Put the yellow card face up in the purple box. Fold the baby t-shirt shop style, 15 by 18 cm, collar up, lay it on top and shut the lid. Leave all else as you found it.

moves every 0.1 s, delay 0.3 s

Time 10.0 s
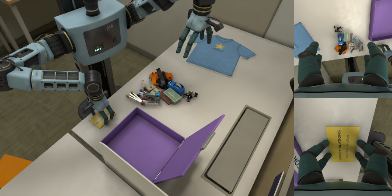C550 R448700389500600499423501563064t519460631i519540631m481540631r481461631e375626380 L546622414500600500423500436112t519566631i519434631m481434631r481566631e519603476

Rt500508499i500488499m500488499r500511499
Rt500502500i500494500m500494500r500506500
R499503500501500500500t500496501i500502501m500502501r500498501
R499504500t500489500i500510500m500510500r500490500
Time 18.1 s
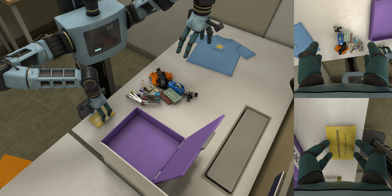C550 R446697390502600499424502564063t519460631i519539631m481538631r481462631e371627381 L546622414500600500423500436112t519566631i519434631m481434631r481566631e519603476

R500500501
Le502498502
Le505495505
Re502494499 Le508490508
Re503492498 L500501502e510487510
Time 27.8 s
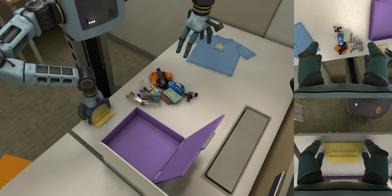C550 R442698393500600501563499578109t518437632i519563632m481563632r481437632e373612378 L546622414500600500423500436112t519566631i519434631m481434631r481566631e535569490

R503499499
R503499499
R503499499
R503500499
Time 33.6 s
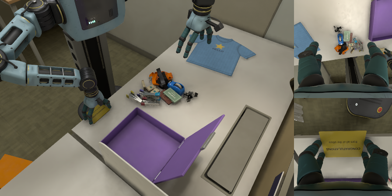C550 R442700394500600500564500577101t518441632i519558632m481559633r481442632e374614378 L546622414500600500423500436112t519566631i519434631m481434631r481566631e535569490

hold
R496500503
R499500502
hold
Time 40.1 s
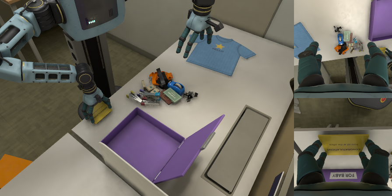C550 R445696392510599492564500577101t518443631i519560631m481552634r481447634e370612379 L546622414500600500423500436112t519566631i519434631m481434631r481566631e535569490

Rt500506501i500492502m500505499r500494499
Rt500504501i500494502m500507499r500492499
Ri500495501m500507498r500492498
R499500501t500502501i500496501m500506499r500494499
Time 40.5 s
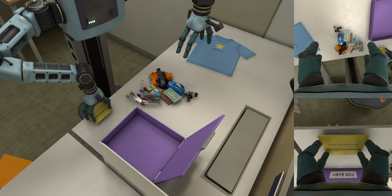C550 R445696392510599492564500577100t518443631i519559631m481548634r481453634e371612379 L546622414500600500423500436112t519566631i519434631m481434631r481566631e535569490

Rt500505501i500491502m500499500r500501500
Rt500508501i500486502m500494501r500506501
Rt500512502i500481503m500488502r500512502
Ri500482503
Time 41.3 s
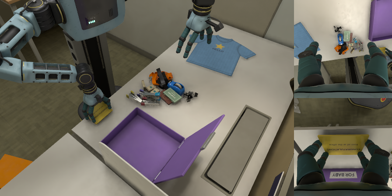C550 R445696392510599492564500577100t519443631i519559631m481548634r481453634e371612379 L546622414500600500423500436112t519566631i519434631m481434631r481566631e535569490

R504480497t500502501i500496501m500507499r500493499
R506477497t500504500i500493501m500502499r500498499
R506476497t500508501i500487502m500494500r500505500
R506476497t500512502i500481503m500487502r500513502
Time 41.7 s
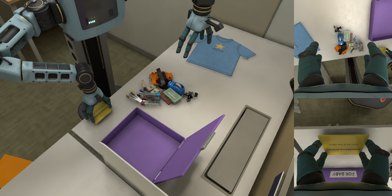C550 R445695391510599492564500577102t519442631i519560631m481554634r481447634e370612380 L546622414500600500423500436112t519566631i519434631m481434631r481566631e535569490

R508475494t500510502i500484503m500491502r500509502e504489498
R513472490t500507501i500489502m500499500r500501500
R517470487t500505501i500492502m500506499r500494499
R519469486t500504501i500494502m500508499r500492499
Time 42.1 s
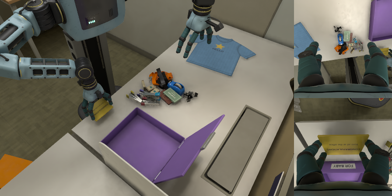C550 R447687390510599492564500577100t519443631i519559631m481551634r481449634e370609380 L546622414500600500423500436112t519566631i519434631m481434631r481566631e535569490

R522473484t500503501i500495502m500507499r500492499
R527480480t500502501i500496501m500506499r500494499
R531486476
R533489474t500506501i500489502m500497500r500503500
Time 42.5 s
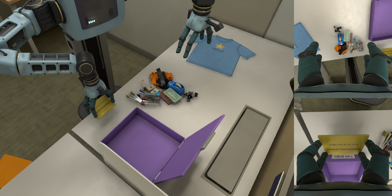C550 R452677386510599492564500577101t519443631i519560631m481552634r481448634e373605378 L546622414500600500423500436112t519566631i519434631m481434631r481566631e535569490

R534492474499500499500t500510502i501483503m500490502r500511502e530495495
R534497474498500498500t500513502i501480503m500486502r500514502e531497496
R534500474t500512502i501482503m500490501r500510501e531499497
R534502474497499497500t500509501i501486502m500498500r500502500e531501499
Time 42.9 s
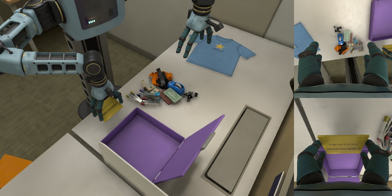C550 R462671378510599492564500577102t519442631i519560631m481556633r481444633e381604376 L546622414500600500423500436112t519566631i519434631m481434631r481566631e535569490

R534503474t500507501i501489502m500505499r500495499 Le500504498
R533503474497500497500t500505501i501492502m500508499r500491499
R533506474497500497500t500504500i501493501m500509498r500491498
R532514475t500503500i501495501m500508498r500492498
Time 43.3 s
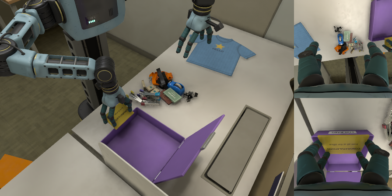C550 R474671369511599491563500577100t519443631i519560631m481544635r481456635e392603375 L546622414500600500423500436112t519566631i519434631m481434631r481566631e535569490

R531520476t500502501i501495501m500506499
R530523476t500502501i501496501m500504499r500496499
R525524480i501496501m500503499r500497499
R517524486i501497501m500503499
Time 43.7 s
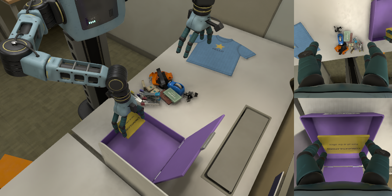C550 R485673359514598489563500578101t519443631i519560631m481553633r481446633e403604376 L546622414500600500423500436112t519566631i519434631m481434631r481566631e535569490

R509524493i501497501r500498500
R504524496t500502501i501497501
R503524497t500502500i501497501
R503524497t500503500i501494501m500499500r500501500
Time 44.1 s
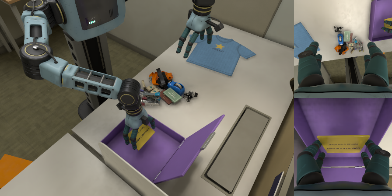C550 R495681352514598489563500578102t519442631i519560631m481558632r481442632e414609378 L546622414500600500423500436112t519566631i519434631m481434631r481566631e535569490

R502520498t500506501i501488503m500493502r500507502
Ri501489502
R500504500t500505501i501492502m500497501r500503501
Rt500504501i501494501m500501500r500499499
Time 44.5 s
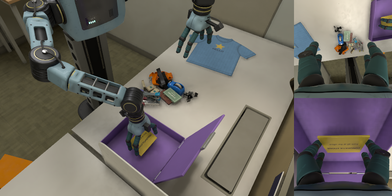C550 R496690350514598488563500578102t519442631i519561631m481559632r481441632e418614380 L546622414500600500423500436112t519566631i519434631m481434631r481566631e535569490

Rt500503501i501496501m500503499r500497499
Ri501496501m500504499r500496499
Rt500502501i501497501m500504499
R499501501i501497501r500497499
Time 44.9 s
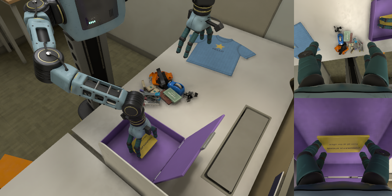C550 R497693350514598488563500578101t519442631i519560631m481554633r481446633e419616380 L546622414500600500423500436112t519566631i519434631m481434631r481566631e535569490

R499503501t500503501i501495502m500501500r500500499
R499505502t500507501i501489502m500494501r500506501
R499506502t500510501i501484503m500489502r500511502
R498506502i501485503
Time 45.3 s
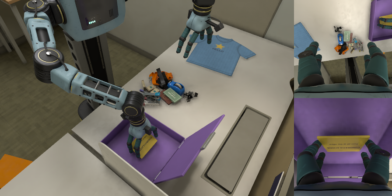C550 R497693350514598488563500578102t519442631i519560631m481558632r481442632e419616380 L546622414500600500423500436112t519566631i519434631m481434631r481566631e535569490

R498506501t500507501i501489502m500496501r500503501
R498506501t500505501i501491502m500503500r500497500
R499506501t500503501i501493501m500506499r500494499
R499506501i501494502m500506499r500494499
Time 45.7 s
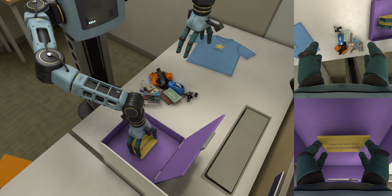C550 R497695350514598488563500578100t519443631i519560631m481550634r481450634e419617380 L546622414500600500423500436112t519566631i519434631m481434631r481566631e535569490

R499505501t500503501i501495501m500505499r500494499
R499504502t500503501i501496501m500504499
Ri501496501m500503499r500497499
Rt500505501i501491502m500498500r500502500
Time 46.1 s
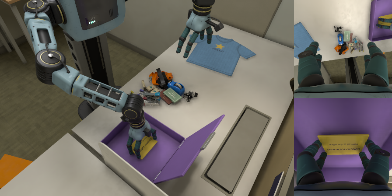C550 R496698350515598488563500578101t519442631i519560631m481553633r481447633e420618381 L546622414500600500423500436112t519566631i519434631m481434631r481566631e535569490

Rt500508501i501487502m500493501r500507501
Ri501486502m500492501r500508501
Rt500507501i501489502m500496501r500504501
Rt500503501i501495501m500499500r500501500
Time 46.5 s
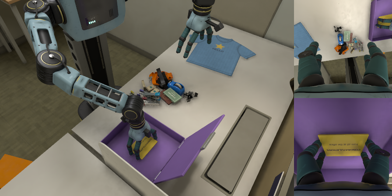C550 R496699350515598488563500578102t519442631i519560631m481557632r481443633e420618381 L546622414500600500423500436112t519566631i519434631m481434631r481566631e535569490

Rt500500501i500501500m500502500r500498500
Rt500498500i500502500m500504500r500496500
Rt500496500i500504500m500506500r500494500
Rt500492500i500505501m500509500r500493500
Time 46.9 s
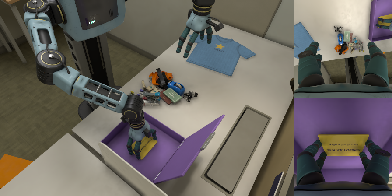C550 R496699350515598488563500578101t519442631i519560631m481553633r481446633e420618381 L546622414500600500423500436112t519566631i519434631m481434631r481566631e535569490

Rt500491499i500505500m500508499r500493499
Rt500493499m500506499r500494499
Rt500497500m500503499r500496499
Rt500501501i500502500m500502499
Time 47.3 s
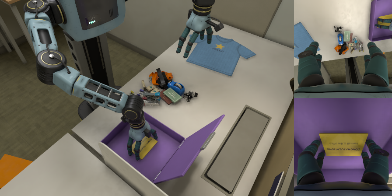C550 R496699350514598488563500578112t519436631i519564631m481561633r481439633e420619381 L546622414500600500423500436112t519566631i519434631m481434631r481566631e535569490

Rt500503501r500499499
R499496501i500502499m500501499
R499489501t500502500i500502499
R498483502
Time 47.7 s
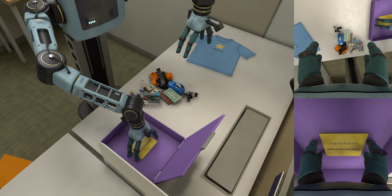C550 R496699350515598488563500578112t519432631i519566631m481565632r481435632e420619381 L546622414500600500423500436112t519566631i519434631m481434631r481566631e535569490

R497479502i500499500
R496473504
R494464506
R493455509
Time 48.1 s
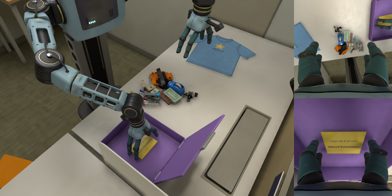C550 R496695351515598488563500578112t519434631i519568631m481566631r481434631e419617380 L546622414500600500423500436112t519566631i519434631m481434631r481566631e535569490

R492450510
R493457509
R495473506
hold
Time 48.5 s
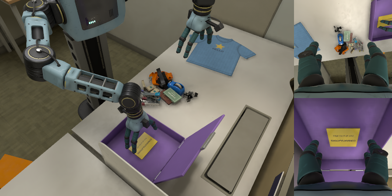C550 R494683353515598487563501578112t519434631i519566631m481566631r481434631e415611378 L546622414500600500423500436112t519566631i519434631m481434631r481566631e535569490

hold
hold
hold
hold
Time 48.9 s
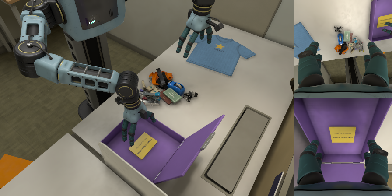C550 R493674354515598488563500578112t519434631i519566631m481566631r481434631e411606377 L546622414500600500423500436112t519566631i519434631m481434631r481566631e535569490

B500506505
B500517513
B499529522
B498539531
B498548539
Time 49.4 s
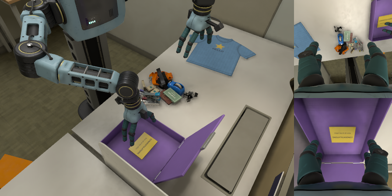C550 R494674355515598488563500578112t519434631i519566631m481566631r481434631e412606377 L546621415500600500423500436112t519566631i519434631m481434631r481566631e536569491

B498555544
B497560547
B497563549
B497563550
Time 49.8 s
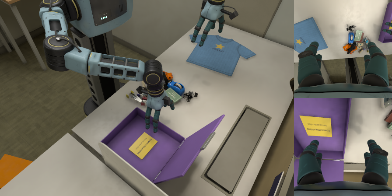C550 R518674372516598489556500583112t519434631i519566631m481566631r481434631e435606387 L565622436500600500429500429112t519566631i519434631m481434631r481566631e548569512

B497561549
R499499501 B497557545
B497551540
L497499499 B498542533
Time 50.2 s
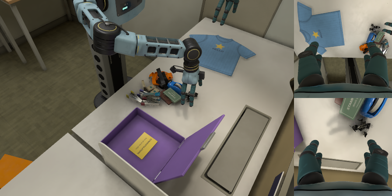C550 R554674405517598492543500590112t519434631i519566631m481566631r481434631e469606408 L591622476500600500441500420112t519566631i519434631m481434631r481566631e563569547

B499531525
B500520517
B500509508
hold
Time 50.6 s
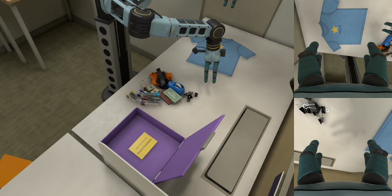C550 R581674438518598493531501595112t519434631i519566631m481566631r481434631e496606429 L609622512500600500451499413112t519566631i519434631m481434631r481566631e572569579

hold
hold
hold
hold
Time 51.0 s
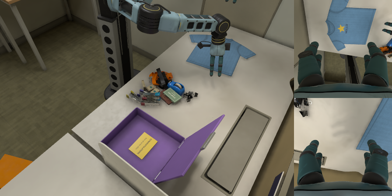C550 R587674445518598494528501596112t519434631i519566631m481566631r481434631e502606434 L612622521500600500454500411112t519566631i519434631m481434631r481566631e573569587

hold
hold
hold
R497502508500494501500t500510500i500489500m500489500r500511500 L497510504500493500500t500489500i500511500m500511500r500489500
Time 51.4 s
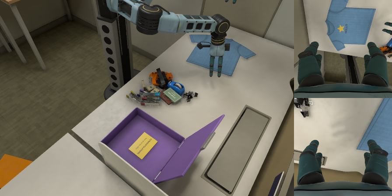C550 R586674445518598494528500596112t519434631i519566631m481566631r481434631e502606434 L612622520500600500454500411112t519566631i519434631m481434631r481566631e573569587

R495504516499488502500t500512500i500488500m500488500r500512500 L497521509500486500500t500488500i500512500m500512500r500488500
R494506522499483503500t500511500i500488500m500489500r500511500 L496530512500480500500t500489500i500511500m500511500r500489500
R494507523499482503500t500510500i500489500m500489500r500511500 L496532513500479500500t500489500i500511500m500511500r500489500
R493507523499482503500t500511500i500489500m500489500r500511500 L495532512500479500500t500489500i500511500m500511500r500489500e508512514
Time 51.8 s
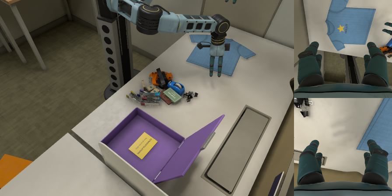C550 R586674445518598495527500596111t519437632i519564631m481563631r481437631e502606434 L612622520500600500455500411111t519563631i519436631m481436631r481564631e573569587

R493507523499482503500t500502500i500496500m500496500r500504500 L495532512500479500500t500498500i500504500m500504500r500496500
R493507523499482503500t500513499i500478499m500479499r500521499 L496532512500479500500t500487500i500521500m500521500r500479500e509516513
R494507523500482503500t500503500i500496500m500496500r500504500 L496532512500479500500t500497500i500504500m500504500r500496500e508516512
R494507523500481503500i500498500m500497500r500502500 L496532511500479500500t500499500r500498500e507515511
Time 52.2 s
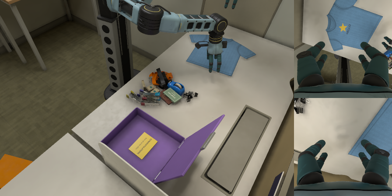C550 R584677453515599497507502600081t519452632i519549631m481549631r481451632e503607435 L611633524500600500477500403081t519547631i519451632m481451632r481549632e575571592

R493507523499481503500t500497500i500506500m500505500r500495500 L495532511500478500500t500503499i500495499m500495499r500505499e507516511
R493507523499482503500 L495532511500478500500e507517511
R493507522499482503500 L495532512500479500500e506517510
R493507523500482503500 L495532512500479500500e506518510
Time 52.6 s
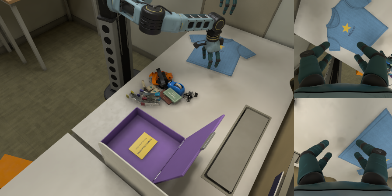C550 R583679461512599499485503599065t519458632i519540632m481540632r481460632e505608437 L610644528500600500503500400066t519542632i519460632m481460632r481540632e578576597

R493507523500482503500 L496532512500479500500e506519509
R493507523499482503500 L496532511500479499500
R494507523499482502500 L496532511500479499500
R494507523499482502500 L495532511500479499500e504516507
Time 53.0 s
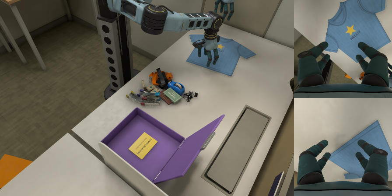C550 R580682468509600500464503593070t519457631i519543632m481542632r481458632e507609439 L609656532499600500528500404070t519543631i519457631m481457631r481543631e580582601

R493507522499482503500 L495532512500479500500e504519508
R493507523499481503500 L495532512500479500500e504520508
R493508523499481503500 L495532512500479500500e503519508
R493507523500482503500 L495532511500479500500e503521507
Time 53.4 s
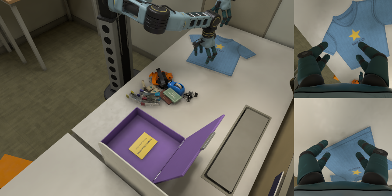C550 R579685476506600501444503583070t519457631i519543632m481542631r481458632e510610441 L608667536500600500551500414070t519543631i519457631m481457631r481543631e581587603

R493508521500483503500 L495531510500479500500
R495510514500486502500 L497529507500483500500
R497513507500488501500 L498527504500488500500
R498515502500491500500 L499526501500491500500
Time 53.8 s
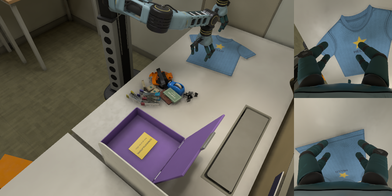C550 R576687484502600500427501569070t519457631i519543632m481542631r481458632e513611445 L606678540500600500571500430070t519543631i519457631m481457631r481543631e582594606

R499516500500492500500 L499526500500492499500
R499515500500492499500 L499525500500492499500
R499514500500493499500 L498524500499493499500e502519497
R499510500500495500500 L498517500499495500500e501516500
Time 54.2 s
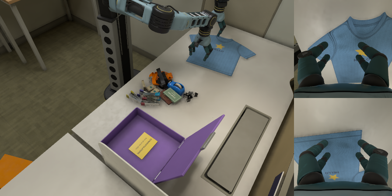C550 R575692488500600500418500557070t519457631i519543632m481542631r481458632e514614447 L606688542499600500582501443070t519543631i519457631m481457631r481543631e583599606

Le501511499
hold
hold
hold
